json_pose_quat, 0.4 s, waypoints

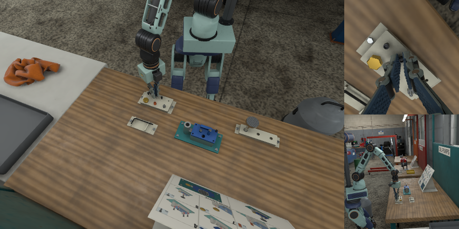R 384 -238 41, 1 -1 -100, -65 76 -1, 8. Base. Camera 888 -139 681, -52 -1 -85, -4 100 1
{"arm": {"position": [0.384, -0.238, 0.041], "rotation": [0.003, -0.346, 0.938, -0.004], "gripper": 0.008}, "base": [0.000, 0.000, 0.000]}

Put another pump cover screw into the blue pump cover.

{"arm": {"position": [0.392, -0.231, 0.097], "rotation": [0.005, -0.354, 0.935, -0.002], "gripper": 0.000}}
